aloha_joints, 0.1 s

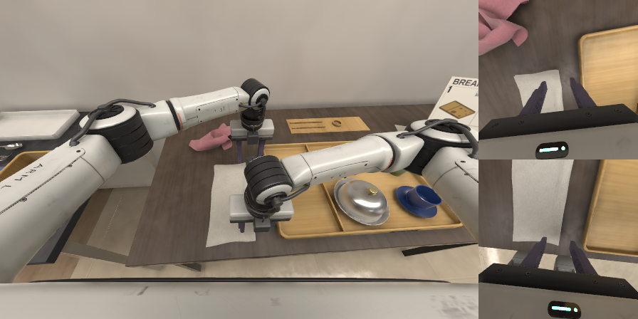R joints 76 22 -95 127 -106 90 103, 277 -44 886, 0 0 -100, 4 -100 0, 60. L joints 80 -2 -88 57 -100 87 62, 523 -38 887, -1 0 -100, 5 -100 0, 60. Torso joints 398. Base. Head 0 52. Camera 145 0 1360, 62 0 -78, 0 -100 0
[1.389, -0.039, -1.530, 0.992, -1.744, 1.514, 1.080, 0.47, 1.334, 0.381, -1.653, 2.210, -1.852, 1.571, 1.802, 0.47, 0.398, 0.000, 0.000, 0.000, 0.000, 0.902]

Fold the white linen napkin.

[1.383, 0.000, -1.522, 1.046, -1.741, 1.517, 1.163, 0.52, 1.326, 0.390, -1.639, 2.195, -1.846, 1.567, 1.846, 0.52, 0.398, 0.000, 0.000, 0.000, 0.003, 0.901]
